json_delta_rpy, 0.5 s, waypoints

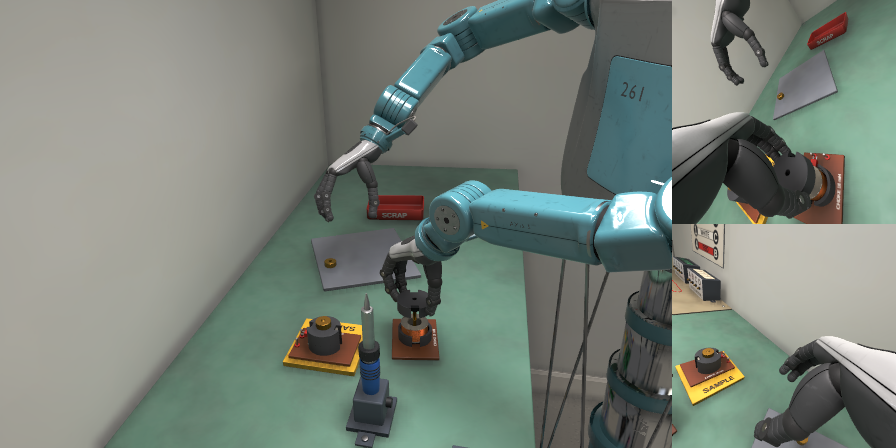R 454 -321 160, 13 40 -91, 98 -20 6, 67, tips 15 6 125, 21 88 126, 4 88 126. L 427 -117 86, 0 0 -100, -32 95 0, 49, tips 15 -11 124, 21 -75 125, 4 -75 125. Base. Camera 761 543 587, -27 -86 -44, -94 33 -7

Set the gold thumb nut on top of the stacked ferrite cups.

{"right": {"position": {"x": 15.2, "y": -50.9, "z": -31.5}, "rotation": {"roll": -18.5, "pitch": 1.9, "yaw": 30.0}, "grip": 0.69, "thumb": {"thumb_x": 0.1, "thumb_y": -0.6, "thumb_z": 0.0}, "index": {"index_x": -0.5, "index_y": 0.5, "index_z": 0.0}, "middle": {"middle_x": 0.1, "middle_y": 0.6, "middle_z": -0.1}}, "left": {"position": {"x": -0.3, "y": -0.5, "z": 0.7}, "rotation": {"roll": -0.1, "pitch": 0.1, "yaw": 0.1}, "grip": 0.35, "thumb": {"thumb_x": 1.4, "thumb_y": -20.0, "thumb_z": -2.8}, "index": {"index_x": -0.6, "index_y": 13.3, "index_z": -2.7}, "middle": {"middle_x": 0.4, "middle_y": 7.3, "middle_z": -1.8}}, "base": {"forward": -0.2, "left": -0.1, "turn_left": 0.0}}
